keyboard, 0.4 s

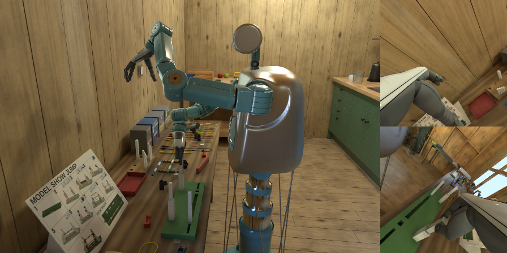R -50 553 1223, 0 100 -4, -12 -4 -99, 2, tips 16 34 124, 16 57 125, 6 45 63. L -218 178 1282, 0 100 0, 99 0 -14, 96, tips 15 12 123, 21 -106 124, 4 -106 125. Base. Camera 725, 0 30 95, 100 1 0

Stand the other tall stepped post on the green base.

R> f2 z4 thumb -2 -18 5 index -3 18 6
